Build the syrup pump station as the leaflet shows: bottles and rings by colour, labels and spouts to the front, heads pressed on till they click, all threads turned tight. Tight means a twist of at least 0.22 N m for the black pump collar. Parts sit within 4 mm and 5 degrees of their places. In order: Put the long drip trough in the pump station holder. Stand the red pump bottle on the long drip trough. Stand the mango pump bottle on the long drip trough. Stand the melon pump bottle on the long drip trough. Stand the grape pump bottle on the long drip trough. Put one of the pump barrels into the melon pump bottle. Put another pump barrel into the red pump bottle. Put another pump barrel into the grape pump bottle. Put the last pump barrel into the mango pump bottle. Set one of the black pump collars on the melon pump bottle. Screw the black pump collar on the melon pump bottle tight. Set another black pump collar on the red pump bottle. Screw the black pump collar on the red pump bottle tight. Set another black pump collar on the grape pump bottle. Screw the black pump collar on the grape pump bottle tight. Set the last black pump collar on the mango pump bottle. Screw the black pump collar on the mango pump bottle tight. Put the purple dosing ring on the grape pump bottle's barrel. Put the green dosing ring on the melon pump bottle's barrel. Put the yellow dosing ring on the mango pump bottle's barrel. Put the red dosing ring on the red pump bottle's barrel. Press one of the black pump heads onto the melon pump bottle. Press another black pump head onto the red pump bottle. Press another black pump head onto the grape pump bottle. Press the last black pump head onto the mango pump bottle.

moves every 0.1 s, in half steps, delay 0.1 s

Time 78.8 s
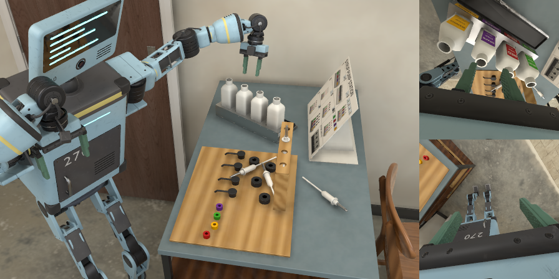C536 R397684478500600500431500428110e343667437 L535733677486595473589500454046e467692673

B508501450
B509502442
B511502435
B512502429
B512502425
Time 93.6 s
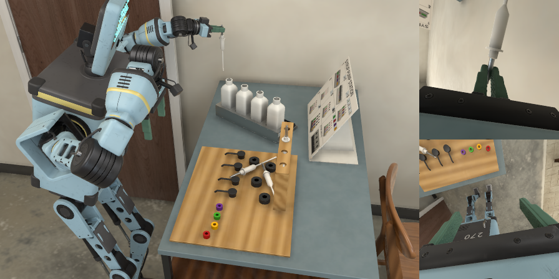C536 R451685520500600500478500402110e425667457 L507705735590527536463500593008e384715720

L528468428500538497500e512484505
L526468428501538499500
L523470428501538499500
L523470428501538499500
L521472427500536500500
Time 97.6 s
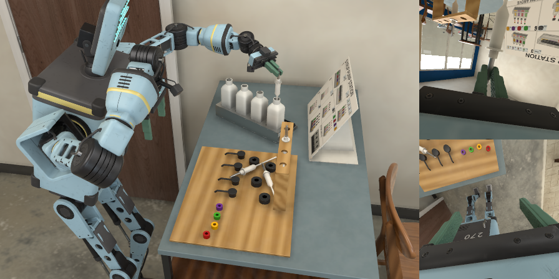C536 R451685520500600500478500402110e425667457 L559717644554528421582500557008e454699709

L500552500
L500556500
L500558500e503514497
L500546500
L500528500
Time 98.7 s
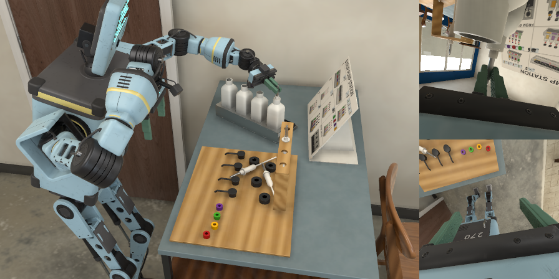C536 R451685520500600500478500402110e425667457 L559735644555528421582500557008e455705708

hold
hold
hold
L499498501
L492496512
L483492525
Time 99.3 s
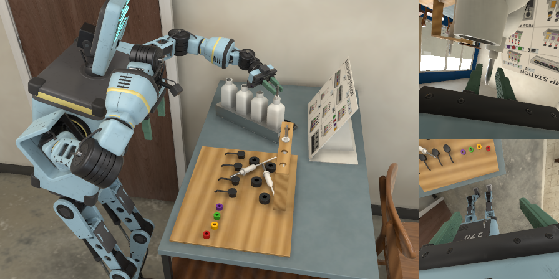C536 R451685520500600500478500402110e425667457 L559735644555528421582500557026e455705708

L467488535501502501500
L458488537504506504514
L454500514510514507500
L453514489517522511500
L456522470522526512500
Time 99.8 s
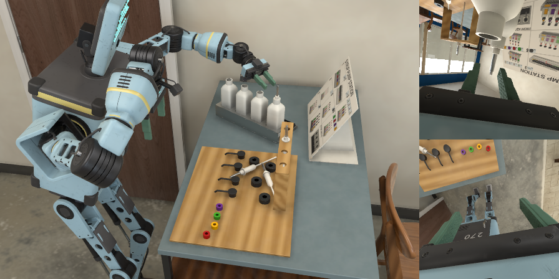C536 R451684520500600500478500402110e425667457 L550733652550532419585500552040e448703713

L462522465522526512500
L465522462523528510500
L467522462524528509500
L472522460523526508500
L476522458523526508500e535484477
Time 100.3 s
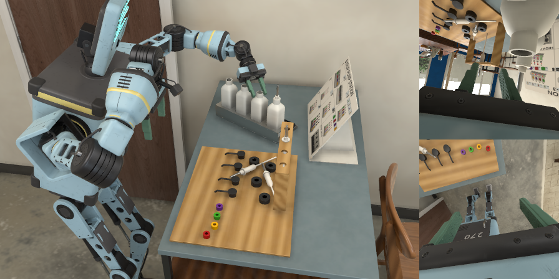C536 R451685520500600500478500402110e425667457 L539739642525553419596500529040e452701711

L477522457524526506500
L479522458524526503500
L479526458524526503500
L480526460524526501500
L481528458523526499500
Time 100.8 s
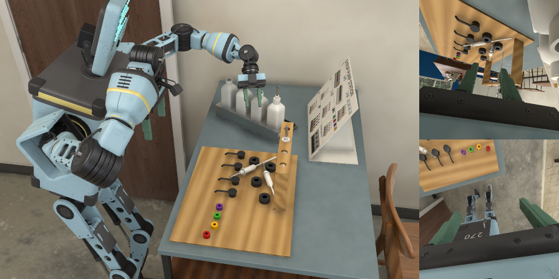C536 R451685520500600500478500402110e425667457 L532745631503571430600500504040e461698704

L483528457523528499500
L484530458524528498500
L484530458523526496500
L487530458523526496500
L491532459522528494500
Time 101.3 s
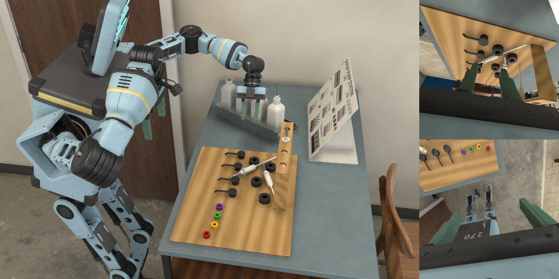C536 R451685520500600500478500402110e425667457 L527753619489585448598500478040e471696693

L494532459521528492500
L496532458520528494500e535490445
L498532458519528491500
L500532456519528491500
L500532456518528489500
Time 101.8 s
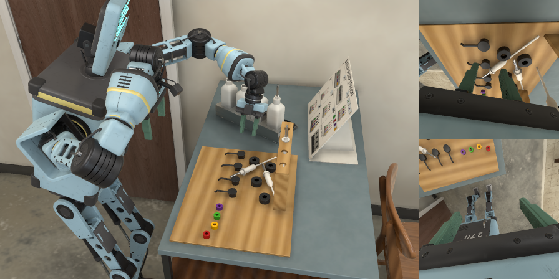C536 R451685520500600500478500402110e425667457 L525762608484594470588500453040e480694679

L500532456517528488500
L503532456518528487500
L504532455516528485500
L505532453515528484500
L507532454514528485500
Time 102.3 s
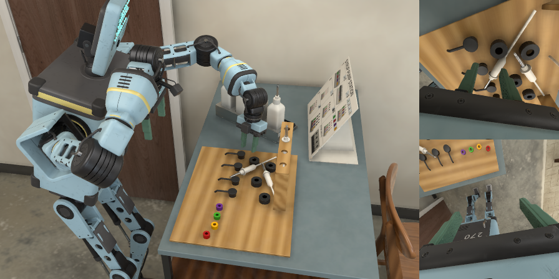C536 R451685520500600500478500402110e425667457 L525771596490599490572500430040e487695662

L508526461511524488500
L509520470508516491500
L506510484504508493500
hold
hold
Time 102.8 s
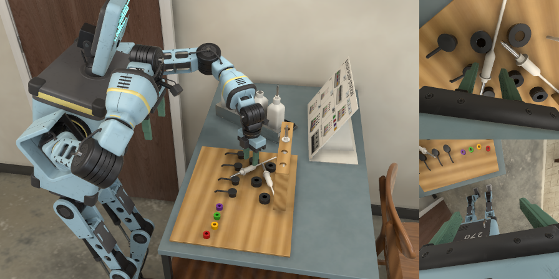C536 R451685520500600500478500402110e425667457 L527778586500600500557500418040e489697649

hold
L499514501
L497528500
L499540501501502501500
L500544500
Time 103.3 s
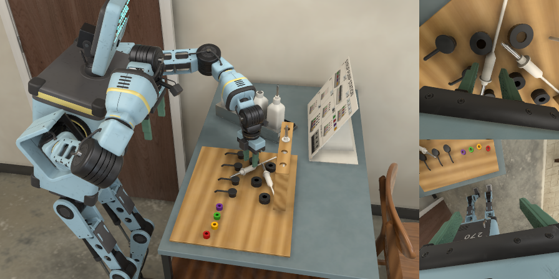C536 R451685520500600500478500402110e425667457 L526780587500600500557500418040e489699649

L500538500
L500526500
L500514500
L500504500
hold
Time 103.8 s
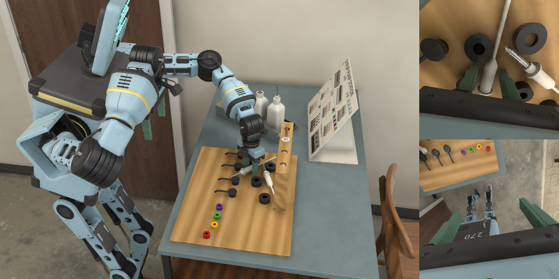C536 R451685520500600500478500402110e425667457 L526789587500600500557501418040e489704647

L500500500500500500460
hold
hold
hold
hold
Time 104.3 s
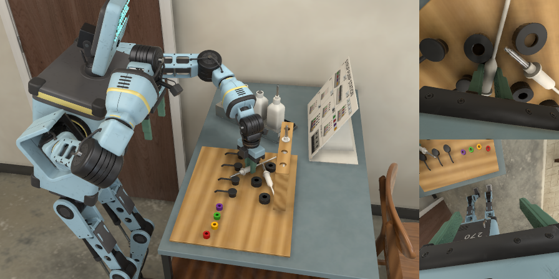C536 R451685520500600500478500402110e425667457 L526789587500600500557500418020e489704647

hold
L500484500e499484501
L497466500500498500500
L487454502499492499500
L470458503500486500500
L453470503500476500500
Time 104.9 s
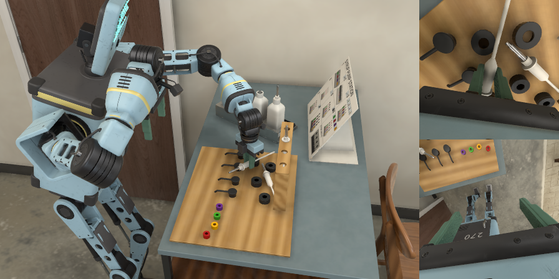C536 R451685520500600500478500402110e425667457 L524782587500600500560500420020e489699649

L438488505500468500500
L429494505500466500500
L429490505500464500500e494476524
L429492505500464503500e494478519
L431496504500464503500
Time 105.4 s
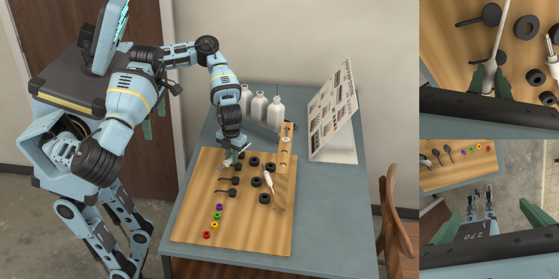C536 R451685520500600500478500402110e425667457 L507778589501600500582500442020e488693657

L431502504500464500500
L429510505500464500500
L434518507499466501500
L439526507499468501500
L459530503500478500500
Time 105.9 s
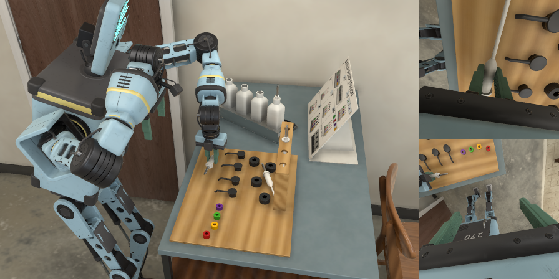C536 R451685520500600500478500402110e425667457 L488780591500600500596500472020e487691661

L480532501500490500500e504514493
L494530500e504512493
L500524500
L501516501
L500512500
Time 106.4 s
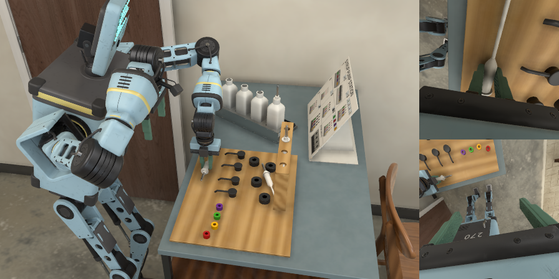C536 R451685520500600500478500402110e425667457 L483788591500600500598500479020e487695659

hold
hold
hold
L500502500500500500518
hold
hold
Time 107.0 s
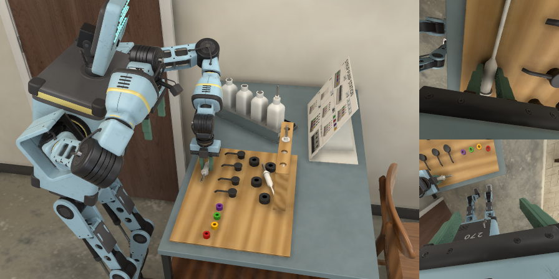C536 R451685520500600500478500402110e425667457 L483789591500600500598500479031e488696659

hold
L500492500
L500480500
L500460500
L499442499
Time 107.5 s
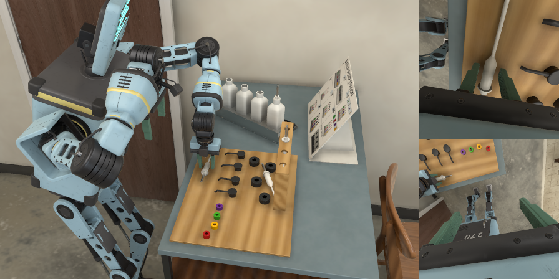C536 R451685520500600500478500402110e425667457 L483786591500600500598500479038e487695660

L497442489507500498488
L495462476517500497500
L493478461523500496500e512474410
L491484451528500496500
L491486448532500495500
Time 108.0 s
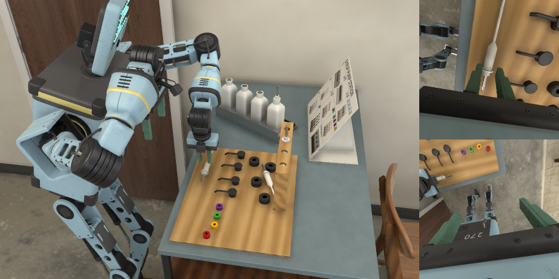C536 R451685520500600500478500402110e425667457 L482775585503599513598500479026e488687650

L491490448534498493500
L490494452531500493500
L491496459525500496500
L493504472518500498500
L497518489510500498500
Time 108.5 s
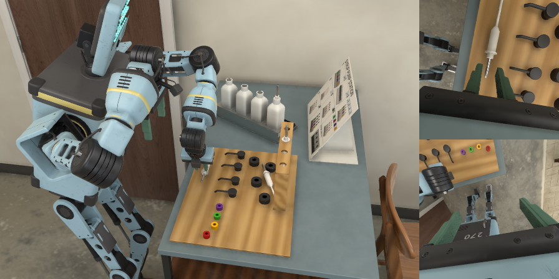C536 R451685520500600500478500402110e425667457 L480772572508591540598500480026e486686620

L500520500
L501510501
hold
hold
L501512501
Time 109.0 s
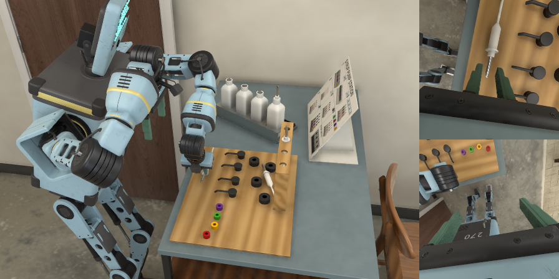C536 R451685520500600500478500402110e425667457 L479776572509590542598500480026e485689616

L502526504
L502542507501500499500
L503548508
L502540507
L503526506
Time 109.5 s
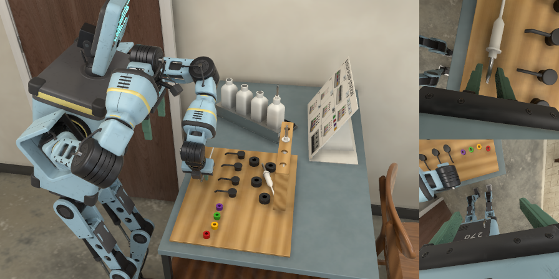C536 R451685520500600500478500402110e425667457 L480785573509590543598500480026e485694615

L500514503
hold
hold
L500500500500500500474
hold
hold
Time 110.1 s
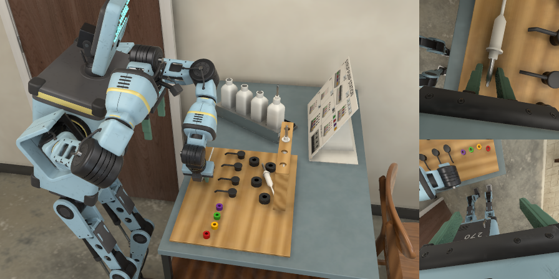C536 R451685520500600500478500402110e425667457 L480787574509590543598500480023e486696615

hold
hold
hold
L500482497
L500464497497500500500
L503446508492496500500
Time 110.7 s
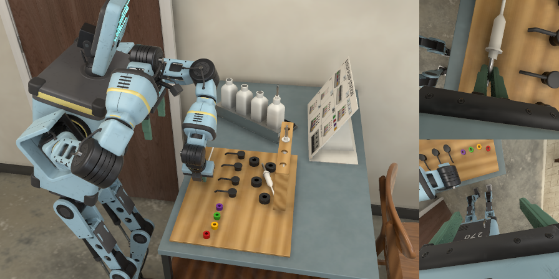C536 R451685520500600500478500402110e425667457 L480786574509590543598500480008e486695615

L509434525486492503500
L519432545477488504500e509444602
L523436560470484505500e503450629
L524438566469482504500
L524440566468482503500
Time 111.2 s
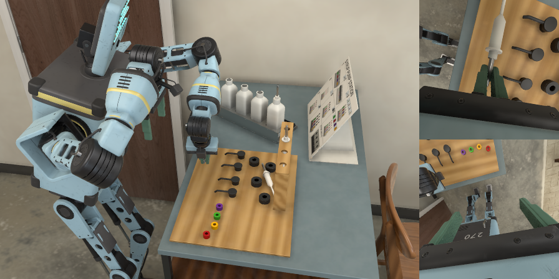C536 R451685520500600500478500402110e425667457 L484769582504596527599499489008e488683637

L525438564467484500500
L527436566467484500500
L527436566469482498500
L527436566469482498500
L528436567469484498500e426506615
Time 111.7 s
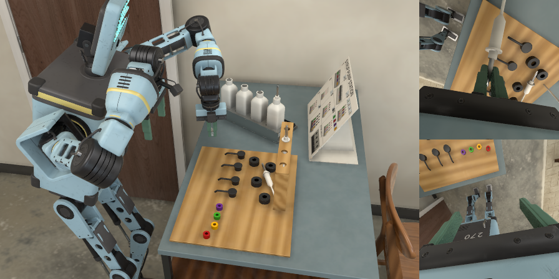C536 R451685520500600500478500402110e425667457 L491751600501600495600499506008e478679677

L528434567469484496500
L528434567470484494500
L528436567470484494500
L531436567469482493500
L532434568467482491500
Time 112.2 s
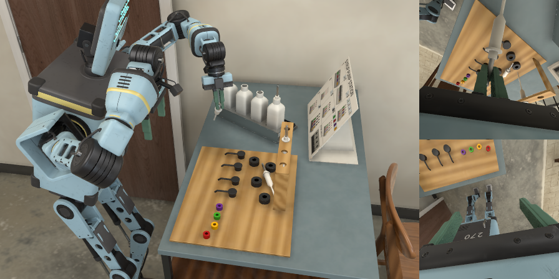C536 R451685520500600500478500402110e425667457 L499733618508594466598500521008e458684705

L531432570468484490500
L529432568471484490500
L529432568471482490500
L532432568471482487500
L534430569471484484500
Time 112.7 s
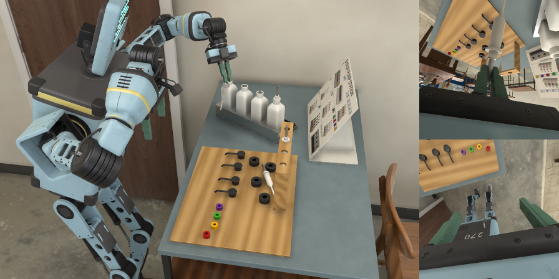C536 R451685520500600500478500402110e425667457 L508714637523578442593500538008e439693717

L532430571471484484500
L531430572471484484500
L531434567474484484500
L523450551481488488500
L515468533487492493500
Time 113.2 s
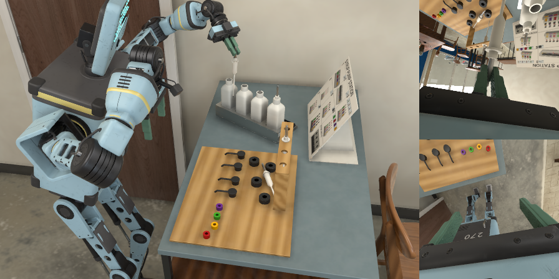C536 R451685520500600500478500402110e425667457 L518695656543556429586500552008e429697721

L508482515493496496500
hold
hold
hold
L515500498
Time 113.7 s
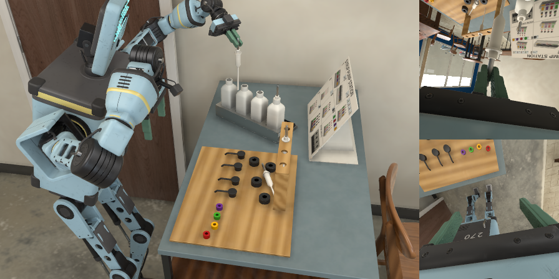C536 R451685520500600500478500402110e425667457 L520690661548550427584500555008e428698721

L534500496
L555500491
L573500489
L579500489e560466477
L572502490e551466477
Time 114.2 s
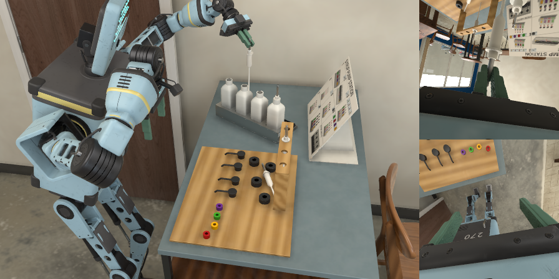C536 R451685520500600500478500402110e425667457 L534691658547550427584500554008e437693718

L548512495501498499500
L525536499
L511562500
L503584500
L500594500
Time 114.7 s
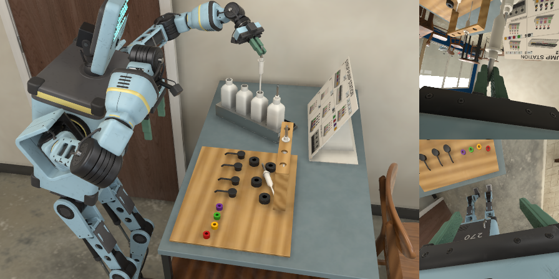C536 R451685520500600500478500402110e425666457 L543701657548550428583500555008e444691715

L500592500
L500574500
L499556501
L499550501
L500550500
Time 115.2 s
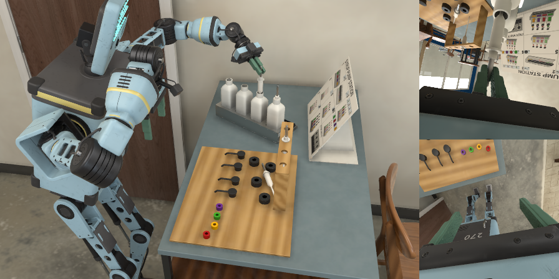C536 R451684520500600500478500402110e425666457 L543721657548550428583500555008e442696716

L501552499
L501552499
L500542500
L499528501
L500514500
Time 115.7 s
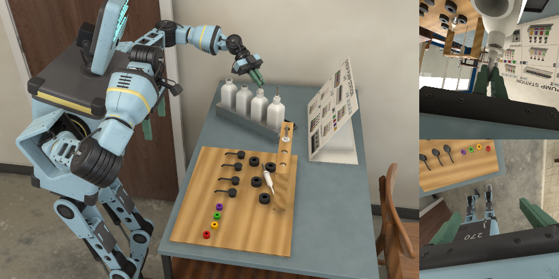C536 R451685520500600500478500402110e425667457 L543734657548550428583500555008e442698716

L500504500
hold
hold
hold
L500500500500500500518
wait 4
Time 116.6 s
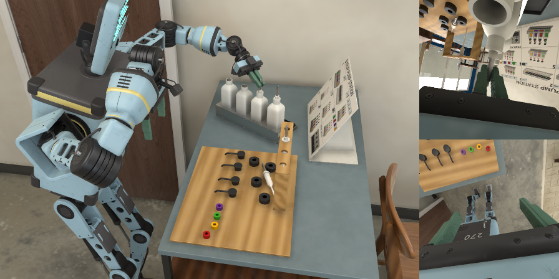C536 R451685520500600500478500402110e425667457 L543735657548550428583500555008e442699716

hold
hold
hold
L499500501
L492494512
L484484523
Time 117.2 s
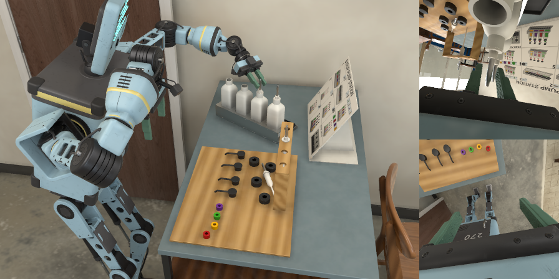C536 R451685520500600500478500402110e425666457 L543735658548550428583500555026e442699716

L473476532
L463478534503502500488
L451498509513506501500
L441524478523508502500
L450540448527508500500
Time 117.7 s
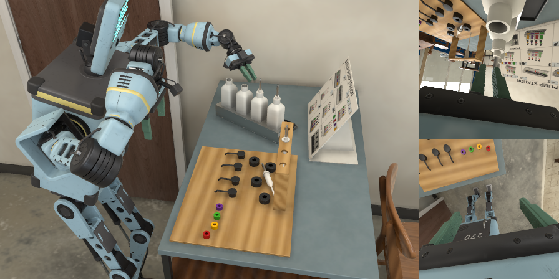C536 R451684520500600500478500402110e425666457 L532733663546555430585496553014e433699720

L466546425528508499500
L487544411525510499500
L504538408523510499500
L512536408523508499500e573484472
L516532406521506498500e583474460
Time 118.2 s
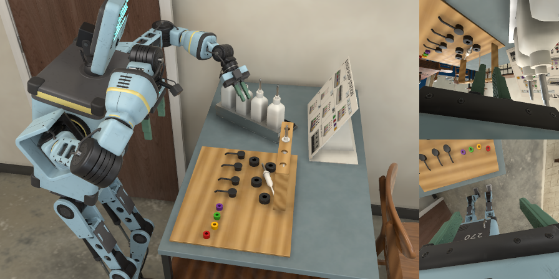C536 R451685520500600500478500402110e425666457 L526744641541570442589484543014e438699718

L518530407521506498500
L513534406520506499500
L512534408518506498500
L512536408520504496500
L512536408520504496500
